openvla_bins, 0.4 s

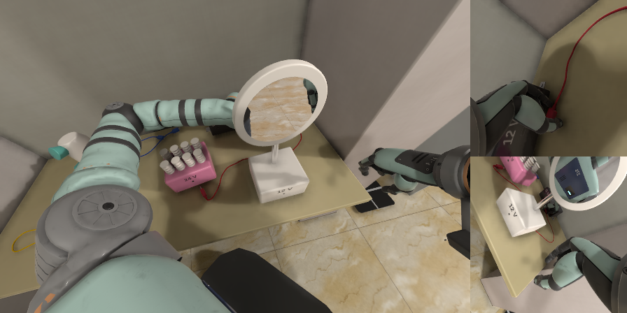R 276 46 307, 32 47 82, -46 -68 57, 18, tips 12 18 105, 13 60 105, 5 37 63. L 43 -97 602, -1 53 85, -35 79 -50, 16, tips 13 -19 104, 13 -59 106, 5 -37 62. Base. Head 35 42. Camera 1246, -15 -58 -80

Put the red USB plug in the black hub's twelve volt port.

128 128 128 128 128 128 57 128 128 128 128 128 128 128 128 128 130 129 123 127 123 120 159 128 142 127 129 108 126 128 128 128 128 128 128 128 128
